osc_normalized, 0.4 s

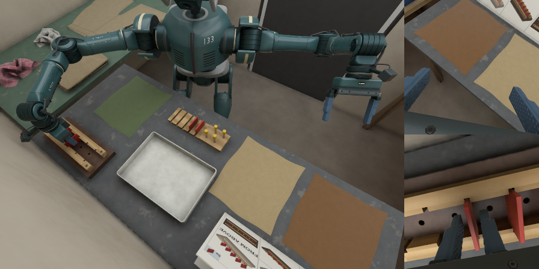R 498 -486 861, -1 0 -100, -48 -88 1, 24. L 422 520 1050, 67 0 -74, 0 -100 0, 110. Base. Camera 815 136 1576, -49 -9 -87, -12 99 -4

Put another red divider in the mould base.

[-0.037, 0.127, 0.221, 0.004, -0.012, 0.000, 0.57, 0.000, 0.000, 0.000, 0.000, 0.000, 0.000, -1.00, 0.000, 0.000, 0.000]
